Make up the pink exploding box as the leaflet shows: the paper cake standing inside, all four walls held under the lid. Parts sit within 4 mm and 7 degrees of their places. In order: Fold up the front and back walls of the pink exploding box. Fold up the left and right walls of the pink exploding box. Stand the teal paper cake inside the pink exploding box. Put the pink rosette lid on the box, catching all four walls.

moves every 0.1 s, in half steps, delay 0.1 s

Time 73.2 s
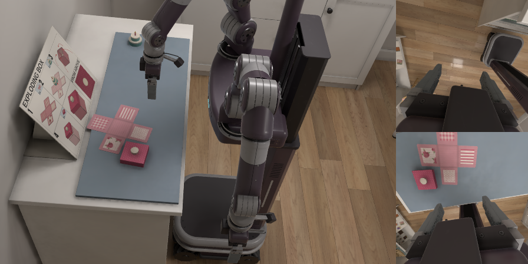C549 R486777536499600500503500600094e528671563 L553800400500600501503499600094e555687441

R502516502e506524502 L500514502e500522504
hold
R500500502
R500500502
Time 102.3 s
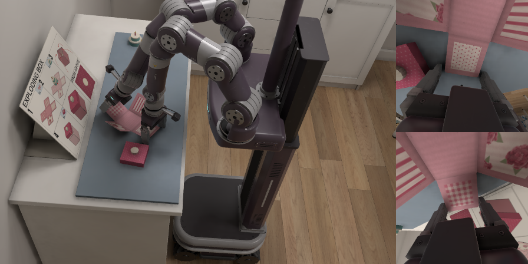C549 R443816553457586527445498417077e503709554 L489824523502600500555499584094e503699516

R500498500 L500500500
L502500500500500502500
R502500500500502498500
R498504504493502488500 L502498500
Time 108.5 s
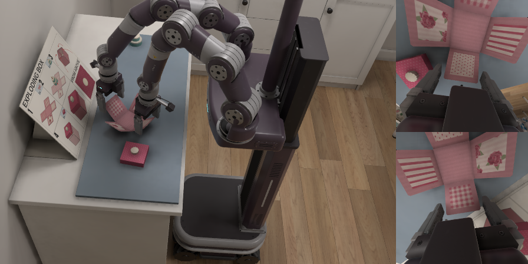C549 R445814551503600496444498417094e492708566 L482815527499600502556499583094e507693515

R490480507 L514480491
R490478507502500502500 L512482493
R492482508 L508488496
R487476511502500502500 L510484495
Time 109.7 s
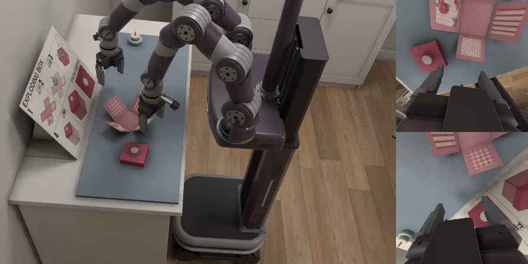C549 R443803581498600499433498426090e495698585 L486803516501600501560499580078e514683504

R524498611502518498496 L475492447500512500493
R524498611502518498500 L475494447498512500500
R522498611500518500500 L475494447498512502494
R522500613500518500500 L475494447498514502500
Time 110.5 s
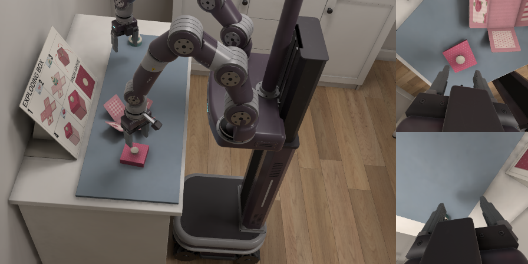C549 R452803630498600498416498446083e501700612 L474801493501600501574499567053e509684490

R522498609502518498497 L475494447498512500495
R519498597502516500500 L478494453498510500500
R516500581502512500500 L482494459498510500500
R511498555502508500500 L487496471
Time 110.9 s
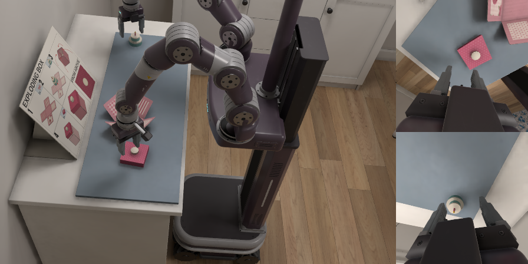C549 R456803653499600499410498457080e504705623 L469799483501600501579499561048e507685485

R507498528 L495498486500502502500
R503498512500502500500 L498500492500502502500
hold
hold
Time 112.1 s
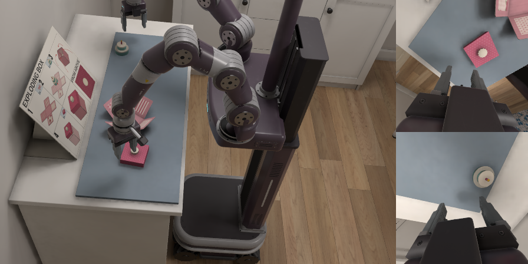C549 R458803659499600499409499460080e504706625 L467799480501600500581499559048e507685484

hold
hold
R500498498500504502500
R498498494500510502500
R497498490500520502500
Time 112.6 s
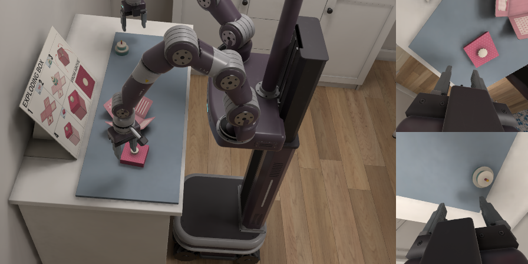C549 R457803658498600499408498462080e504706625 L467799480501600500581499559048e507685484

R493500486498528502500
R491500484496534502500
R489498481496536502500
R489498481496536502500
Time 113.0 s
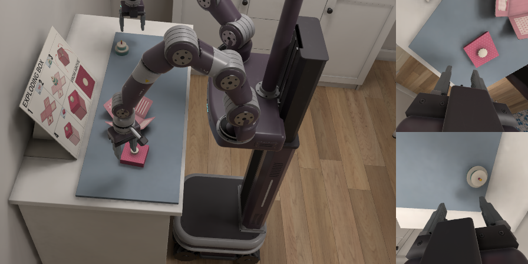C549 R455803656497600497402496483080e503706624 L467799480501600500581499559048e507685484

R489500481496538502500
R489500483496538502500
R489498483496536502500
R489498481496536502500
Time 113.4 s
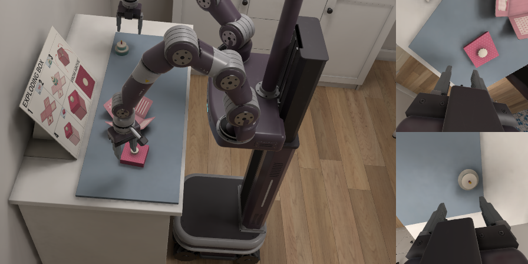C549 R452803652494600495401495512080e502706623 L467799480501600500581499559048e507685484

R489498481494536500500
R489498481494538500500
R489500481494538502500
R489500481494536502500
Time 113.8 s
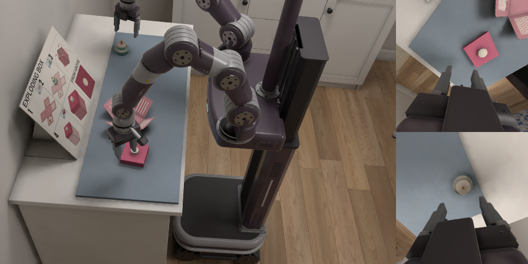C549 R449804648492599493408496539080e501706622 L467799480501600500581499559048e507685484

R489498483494536500500
R489498483494536500500
R489502483494536500497
R493514486494530500500
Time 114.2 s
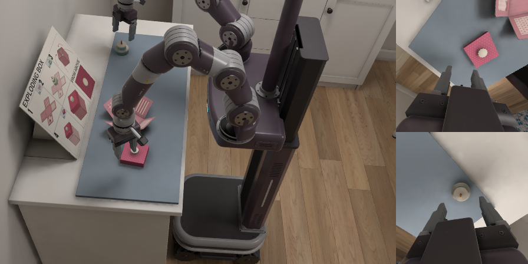C549 R446804645490599491423498563078e500707620 L467799480501600500581499559048e507685484

R495528490496522500496
R498542494
R500550496500504500497
R502554498
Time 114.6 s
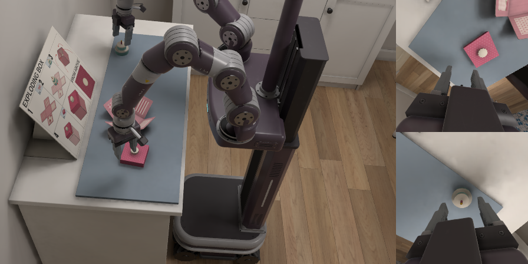C549 R445812643489599490432500573070e498713621 L467799480501600500581499559048e507685484

R502550498
R502532498
R502516498
R502506498
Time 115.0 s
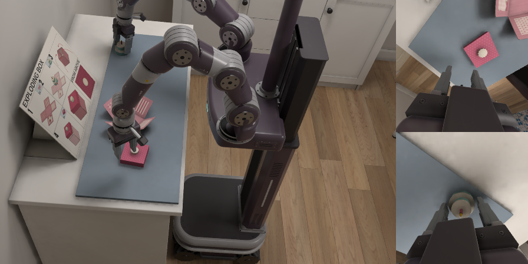C549 R445821643489599489432500574070e496719622 L467799480501600500581499559048e507685484

hold
hold
R502498500500500502486
R502498500
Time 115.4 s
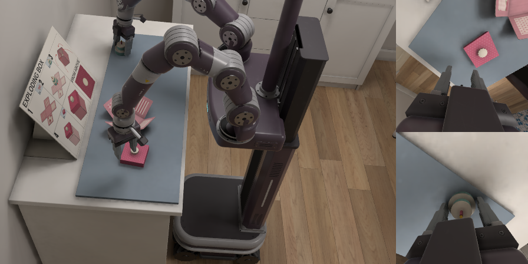C549 R445822643488599490432500574061e496719622 L467799480501600500581499559048e507685484

hold
hold
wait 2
R502490498
R502480494500498500500
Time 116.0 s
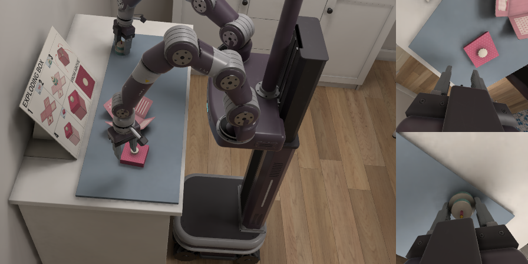C549 R445821643488599490432500574058e496718622 L467799480501600500581499559048e507685484

R505462486500496500500
R505444476500492500500
R508436456502488498500
R513438437502482498500
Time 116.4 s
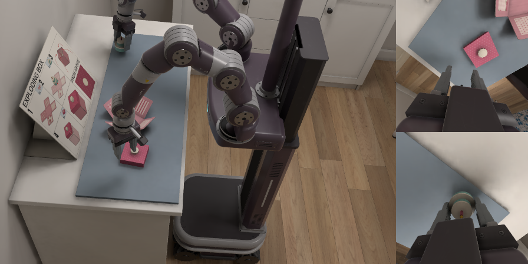C549 R446811638489599490428499570058e498709618 L467799480501600500581499559048e507685484

R516450417500476500500
R519464401500470498500
R521476393500468498500
R524484391500466498500
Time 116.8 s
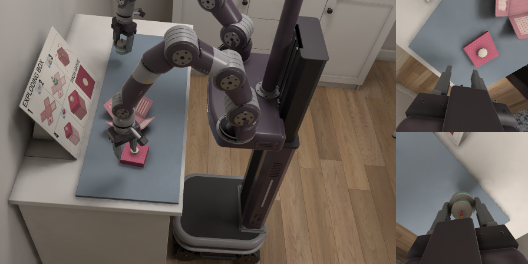C549 R449803618491599489415499553058e501698606 L467799480501600500581499559048e507685484

R524490387500466498500
R522494387500466500500
R522496387498466500500e497480440 Le500502500
R524498387498466500500
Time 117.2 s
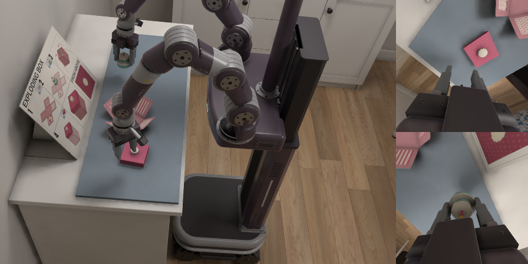C549 R454801593495599488405498530058e502692593 L467799480501600500581499559048e507685484

R524500389498466500500
R522500391498468500500
R521500395498468500500
R521504401498470498500
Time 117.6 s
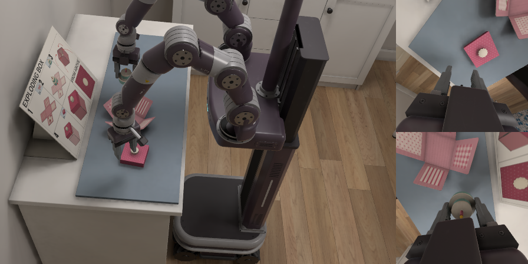C549 R458802570498599488400498506058e502690580 L467799480501600500581499559048e507685484

R519508409498472498500
R518512415498474500500
R516512421496476502500
R516512427496478500500
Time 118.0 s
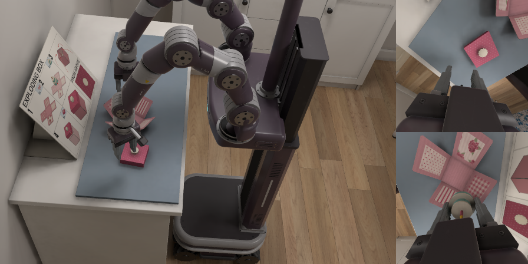C549 R462804551500599487401499487058e503692569 L467799480501600500581499559048e507685484

R513512435498480500500
R511508448498484500500
R508504466498490500500
R505502482498494500500
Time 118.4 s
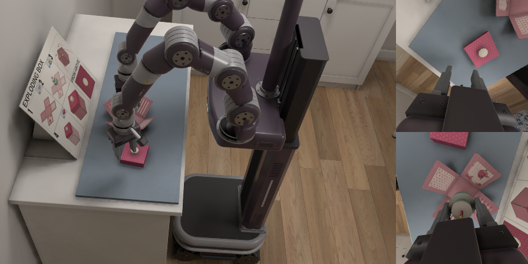C549 R464806540503599487403499475058e502695562 L467799480501600500581499559048e507685484

hold
hold
hold
hold
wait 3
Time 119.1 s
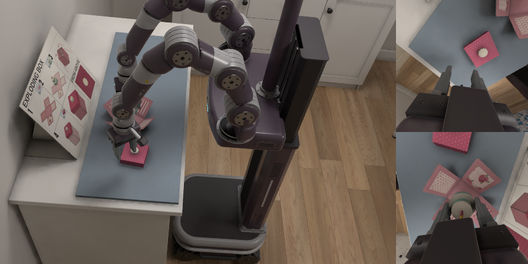C549 R464807539503599486403499474058e502695562 L467799480501600500581499559048e507685484

R504500502
hold
R502498502
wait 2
R502508502
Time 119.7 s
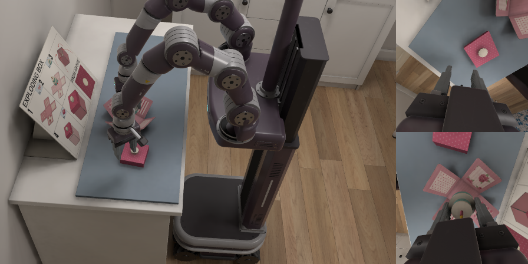C549 R464807539503599486403499474058e502695562 L467799480501600500581499559048e507685484

R502522502
R500542502
R498556502
R498552502
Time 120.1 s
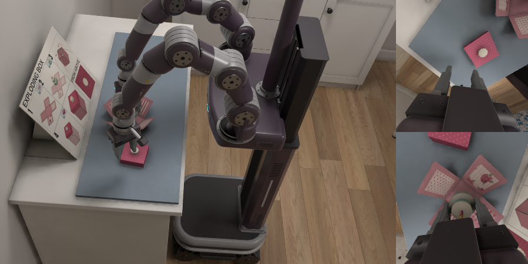C549 R463815539503599486403499474058e499701561 L467799480501600500581499559048e507685484

R500540502
R502524502
R504510502
R502500500
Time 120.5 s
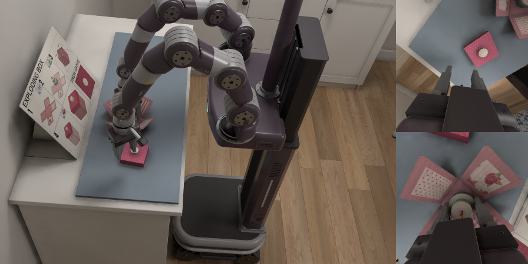C549 R463822539503599486403499474058e496706560 L467799480501600500581499559048e507685484

hold
hold
R502500500500500502510
hold
hold
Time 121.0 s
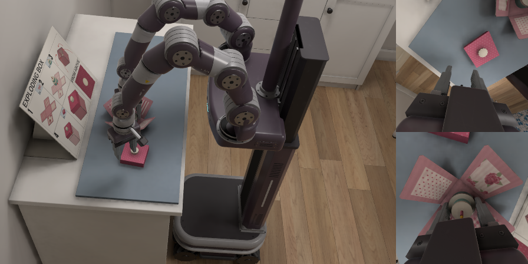C549 R463822539502599486403498474068e496706560 L467799480501600500581499559048e507685484

hold
R500496502
R500492502 L502498502
R502484502500500500503 L502498504
R504466502 L504500506
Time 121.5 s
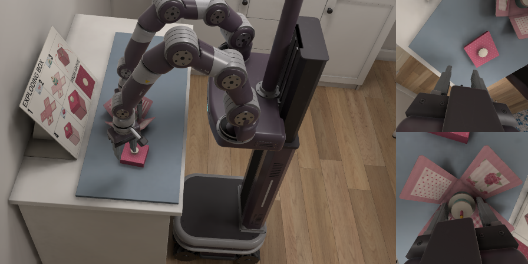C549 R463821539502599486403498474068e497705561 L467799480501600500581499559048e507685484

R502450502500500500503 L505500510
R498438508 L507500512
R493434520504500504505 L507500514
R482446541509500510500 L507500516
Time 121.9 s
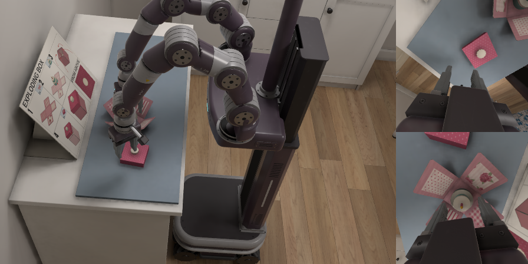C549 R463810540501599486403498474080e502696563 L468800482501600500581499559048e507685485

R473462563515502515506 L505500516
R462476584519502521500 L505500514
R455486600523502525505 L507502514
R453490606525502527500 L507502514
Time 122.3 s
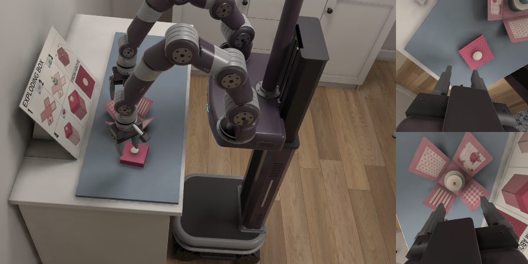C549 R455802555488599497404488474091e504691569 L469800485501600500581499559048e508685487

R453490606525502527503 L507500516
R453490604519506527500 L507500514
R455490602513510529500 L507500514
R461494590501512528500 L505500514
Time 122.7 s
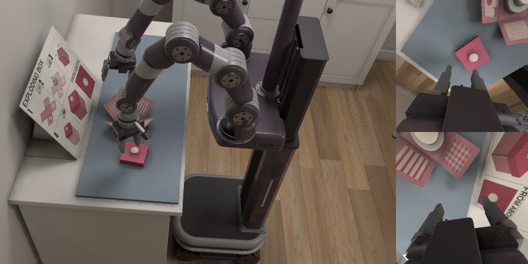C549 R445801578469594512407473475093e505691577 L470801488501600500581499559048e508685489

R468496574489510523500 L505502514
R475500549481508519500 L507502514
R481502525473504515500 L507502514
R488502507469502510500 L505500514
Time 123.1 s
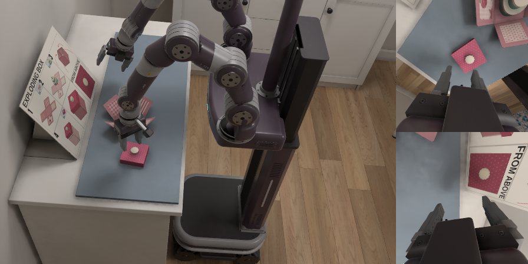C549 R438800591455589505411457485093e503692587 L471801491501600500581499559048e508685491

R492504498466500508500 L505502514
R498506492464498504500 L507502512
R507506488464496502500 L509500512
R509504488468496500500 L507500512
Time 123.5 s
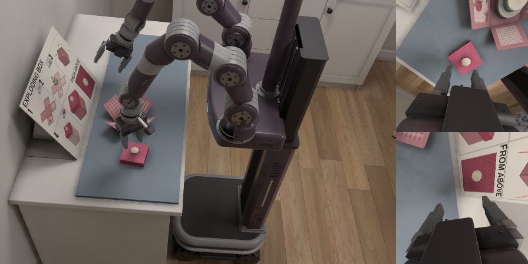C549 R437802591452586483413450496093e499692596 L472802494501600500581499559048e508685492

R509504490472498501500 L505500510
R506502492480498501500 L504500506
R504500496490498499500
R502498498496500500500
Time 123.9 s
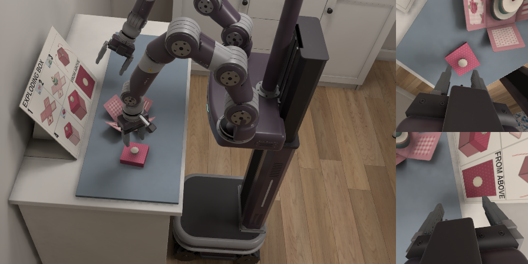C549 R438803589452581467413450503093e498695600 L473802496501600500581499559048e508685493

hold
hold
hold
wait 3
R500498498
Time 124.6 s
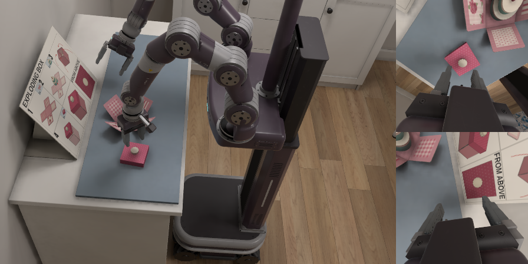C549 R438803589452581466413450504093e498695600 L473802496501600500581499559048e508685493

hold
R502498498
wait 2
L502506500
L502514500500500500496
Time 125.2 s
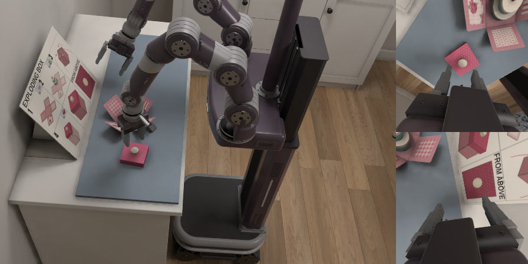C549 R438803589452581466413450504093e498695600 L473802496501600500581499559048e508685493

L504530500
L504542500500500500494
L504546500
L504546500
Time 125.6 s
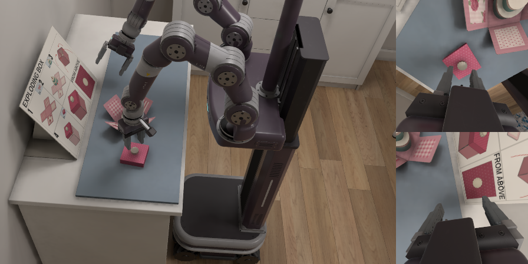C549 R438803589452581466413450504093e498695600 L473810496501600500581499559042e503691494

L502538500
L502528500
L502518500
L502510498500500502497
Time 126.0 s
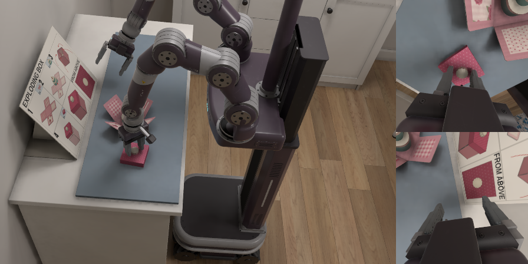C549 R438803589452581466413450504093e498695600 L473818497501600500581499559042e499696494

hold
hold
L502498500
L502498500500500500485
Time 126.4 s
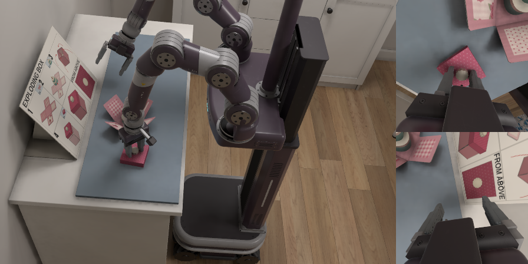C549 R438803589452581466413450504093e498695600 L473819496500600500581500559039e499697494

hold
hold
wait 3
R504500498498498500500 L502492500500498500500
R506500494498498496500 L502482500500496500500
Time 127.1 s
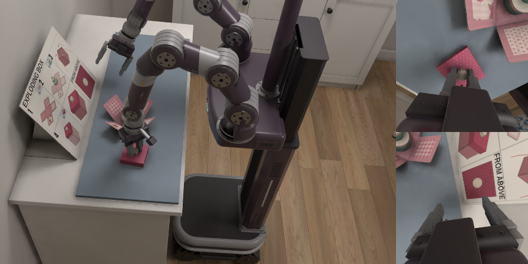C549 R438803588452581466413450504093e498695600 L473818497501600500581500559027e499696494

R510502491494496492500 L502464502502492500500
R515504485491492488500 L500450504504488500500
R521504481487488485500 L500448508508482500500
R523506481485488483500 L499454512512476501500
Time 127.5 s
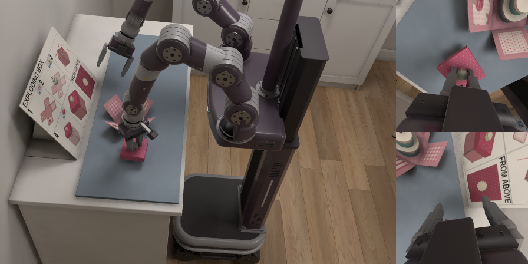C549 R441804586462582458409458501093e497696601 L473809498500600503575498566027e504690493

R525506479483488481500 L497460514516470501500
R525506477483486479500 L499468514516468499500
R525506477483486479500 L497470514518468499500
R525506477483488481500 L497472514518468499500
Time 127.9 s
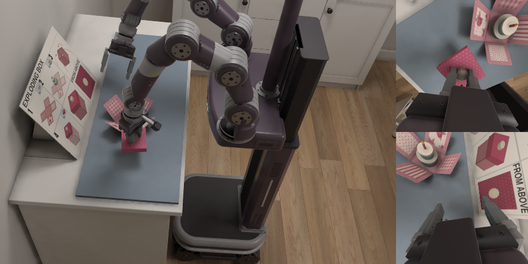C549 R446806581479581445404473497093e494701603 L472802501497599514557490581027e509685491

R523504479483488483500 L499476514518468497500
R525504479481486483500 L499478514520468497500
R525502479481488481500 L497486516520468495500
R525502479481488481500 L497490516520468495500
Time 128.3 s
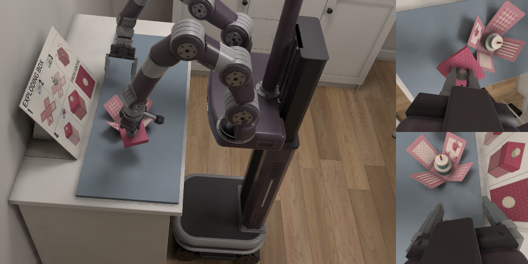C549 R451807577495575434402485490093e491707604 L471797504495596527536476590027e511683489

R523504479481488483500 L499496514520470493500
R523504479481488485500 L499496514520470493500
R521506479485490487500 L499496514520470491500
R517512479487492489500 L499496514520472491500
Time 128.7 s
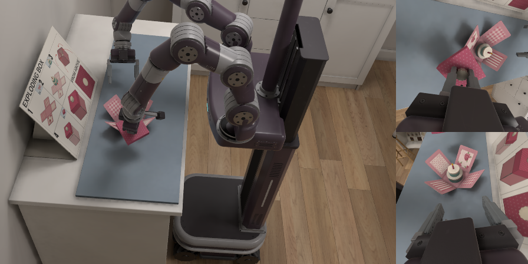C549 R455808572510565425402495483093e488715605 L471797508492591540512461591027e511685486

R513518481490496491500 L499498514520472491500
R509524480494498496500 L499498514521472489500
R507524482e496516496 L499496512519476489500e485506489
R505520486e494518494 L499496510516480493500
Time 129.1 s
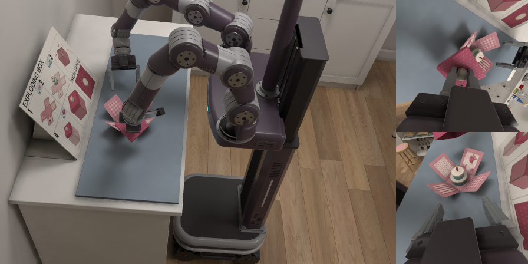C549 R457813568515561422402499480093e486721604 L470796511490585551491448585027e509686484

R502512492 L500498508512486495500
R504506496 L502498504506494496500
R504502498
hold
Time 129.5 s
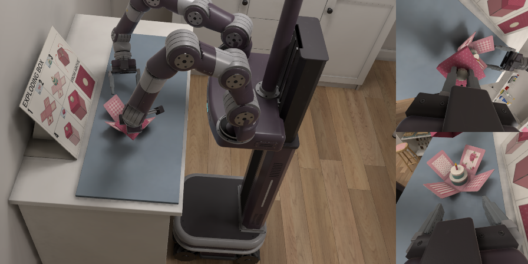C549 R458816567514561422402498481093e485722604 L470796512489583555484444581027e508687483

hold
L502498500500498500500
hold
hold
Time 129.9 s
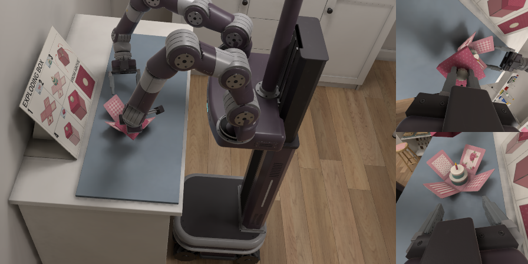C549 R458816567514561422402498481093e485722603 L470796512489583555483444581027e509687483

R502498498 L502500500
R502498496 L502506500
R503500490 L502514500
R503500486 L502522502502500500500
R503500486 L500528504502498498500
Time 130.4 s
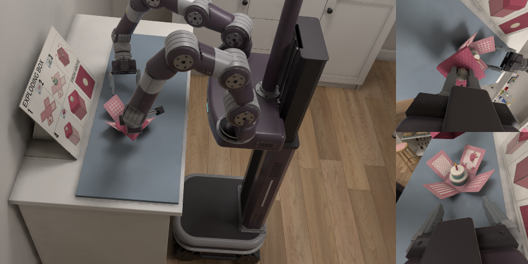C549 R458816566514561422402498481093e485722602 L470799512489583555483444581027e507690483

R503500486 L500526506
R505500488500498500500 L500520508
R505498490 L501512510
R505498490 L499506512
